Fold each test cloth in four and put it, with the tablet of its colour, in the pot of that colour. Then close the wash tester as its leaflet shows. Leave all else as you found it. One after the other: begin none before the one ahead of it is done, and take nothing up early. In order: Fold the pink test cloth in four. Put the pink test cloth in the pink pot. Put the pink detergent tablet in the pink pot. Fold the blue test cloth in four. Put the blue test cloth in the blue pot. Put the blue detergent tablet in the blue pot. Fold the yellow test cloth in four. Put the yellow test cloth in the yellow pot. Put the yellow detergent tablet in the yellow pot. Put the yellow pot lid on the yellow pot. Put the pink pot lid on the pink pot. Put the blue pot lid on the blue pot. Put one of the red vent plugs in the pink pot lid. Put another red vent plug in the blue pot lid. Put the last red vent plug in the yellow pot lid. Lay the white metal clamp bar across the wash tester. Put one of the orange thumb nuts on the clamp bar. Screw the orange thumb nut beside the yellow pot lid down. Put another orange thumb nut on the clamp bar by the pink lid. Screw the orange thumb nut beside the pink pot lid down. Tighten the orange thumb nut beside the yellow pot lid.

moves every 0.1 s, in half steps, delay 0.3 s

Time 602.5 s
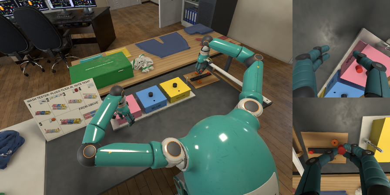C546 R593669474500600501410501457010t500485644i512513647m488510646e655630437 L459679381500600500423500564058t500538646i512463647m488462647e440632310

R438498459498502502500
R436500463
R434500465
R432502463
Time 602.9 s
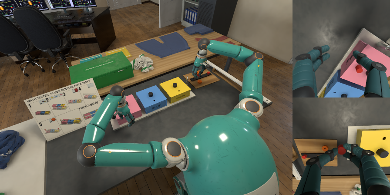C546 R582668462501600501410501457009t500485644i512513647m488510646e649627438 L459679381500600500423500564058t500538646i512463647m488462647e440632310

R428500463
R426500462e438486507
R426500462
R426500462
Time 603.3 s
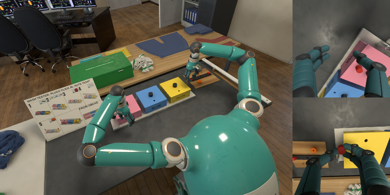C546 R567668454500600500409500458009t500485644i512513647m488510646e637626441 L459679381500600500423500564058t500538646i512463647m488462647e440632310

R426502462
R426502464i500477488
R428500465e430490493
R428500465e430490489
